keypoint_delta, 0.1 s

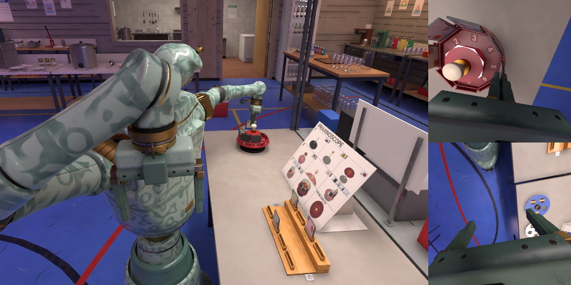R -86 295 353, 2 100 0, 99 -1 14, 110. L 227 593 1483, -12 99 0, -7 -1 100, 3. Base. Camera 715, 0 44 90, 100 0 0

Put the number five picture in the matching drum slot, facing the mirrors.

R500500500 L499504500502501494501501503
